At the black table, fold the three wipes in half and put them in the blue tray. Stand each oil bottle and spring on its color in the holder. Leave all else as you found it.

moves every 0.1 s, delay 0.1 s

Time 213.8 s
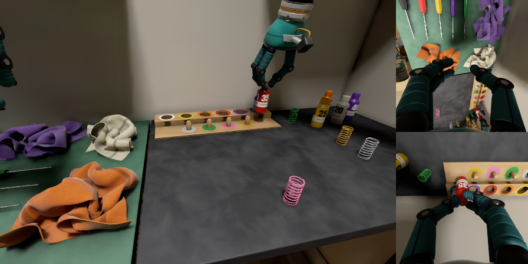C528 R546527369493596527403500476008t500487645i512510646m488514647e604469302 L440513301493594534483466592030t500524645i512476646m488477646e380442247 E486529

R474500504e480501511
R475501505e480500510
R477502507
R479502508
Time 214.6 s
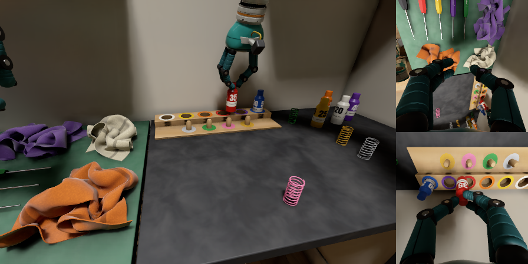C528 R525528374494596526403500476008t500487645i512510646m488514647e586472310 L440513301493594534483466592030t500524645i512476646m488477646e380442247 E486529

R492504505
R494505503
hold
hold
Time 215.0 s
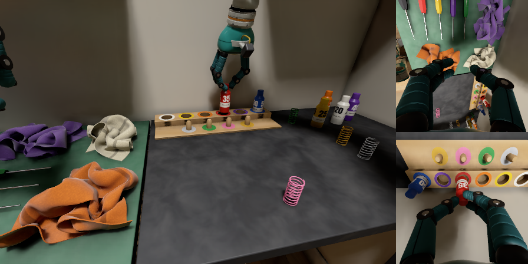C528 R521530377494596526403500476008t500487645i512510646m488514647e582473311 L440513301493594534483466592030t500524645i512476646m488477646e380442247 E486529

R500500500
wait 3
R499500499
hold
R499501499m500492497
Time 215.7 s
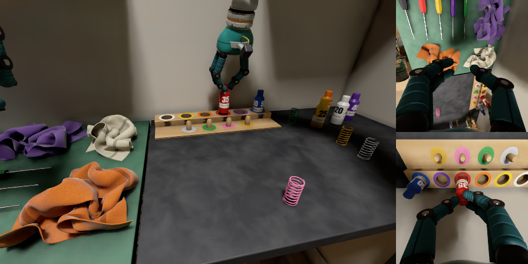C528 R521530376493596527403500476008t500487645i512510646m488514647e581473311 L440513301493594534483466592030t500524645i512476646m488477646e380442247 E486529

hold
R500502500
R500504500
R500505500
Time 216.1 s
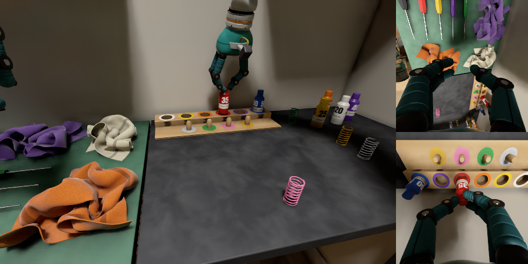C528 R521531376493596527403500476008t500487645i512510646m488514646e581474311 L440513301493594534483466592030t500524645i512476646m488477646e380442247 E486529

R500505500
R500506500
R500506500
R500505500
